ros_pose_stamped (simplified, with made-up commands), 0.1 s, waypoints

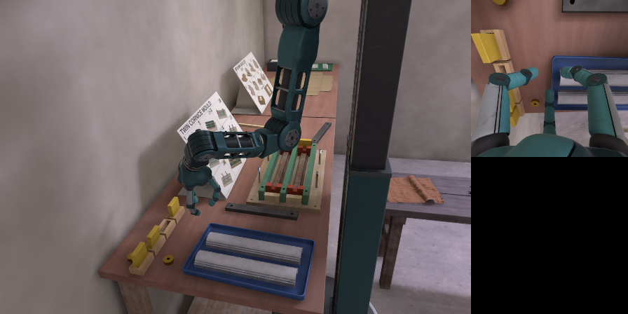R 352 192 107, -2 -8 -100, -84 54 -3, 44, tips 0 -30 152, 26 15 153, -26 15 153. Base. Camera -6 945 701, 26 -84 -47, -96 -26 -8
pose: {position: {x: 0.3516, y: 0.1916, z: 0.1070}, orientation: {x: 0.481, y: -0.876, z: 0.031, w: 0.028}}
gripper: {position: 0.0441}
thumb: {thumb_x: 0.0000, thumb_y: -0.0304, thumb_z: 0.1523}
index: {index_x: 0.0261, index_y: 0.0151, index_z: 0.1526}
middle: {middle_x: -0.0263, middle_y: 0.0152, middle_z: 0.1527}
base: {forward: 0.0000, left: 0.0000, turn_left: 0.000}

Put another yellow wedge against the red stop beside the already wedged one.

pose: {position: {x: 0.4112, y: 0.2601, z: 0.0991}, orientation: {x: 0.610, y: -0.792, z: 0.015, w: 0.017}}
gripper: {position: 0.0433}
thumb: {thumb_x: 0.0000, thumb_y: -0.0311, thumb_z: 0.1523}
index: {index_x: 0.0257, index_y: 0.0149, index_z: 0.1526}
middle: {middle_x: -0.0277, middle_y: 0.0163, middle_z: 0.1524}
base: {forward: -0.0004, left: 0.0000, turn_left: -0.001}
